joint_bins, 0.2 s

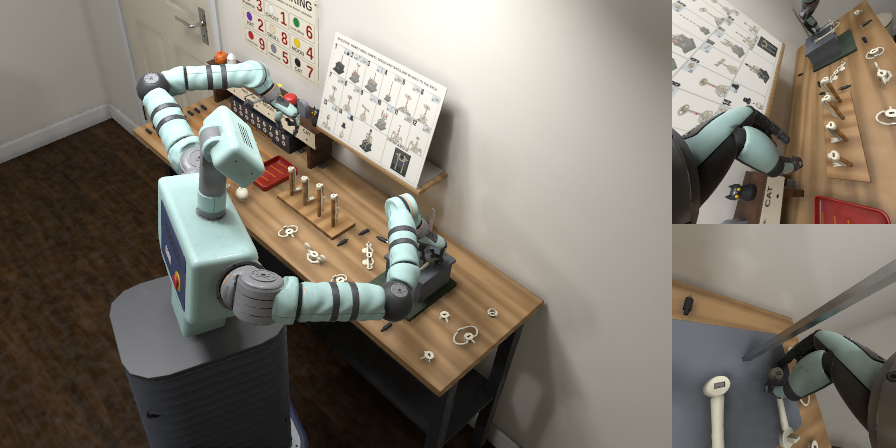R joints 80 36 -61 87 84 -123 131, 603 -118 117, -4 -4 -100, 86 -50 -1, 14, tips 13 20 105, 13 57 106, 6 37 58. L joints 95 123 -85 114 143 -63 -13, 404 425 250, 0 -1 -100, -82 57 0, 14, tips 13 -21 105, 13 -58 106, 6 -37 62. Torso joints 211. Base. Camera -156 -1137 1409, 31 66 -68, 91 -41 1

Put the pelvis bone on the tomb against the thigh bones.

128 128 128 128 128 128 128 46 128 130 129 127 127 128 128 128 130 128 128 128 128 128 128 128 44 128 128 128 128 128 128 128 128 128 128 128 128 128
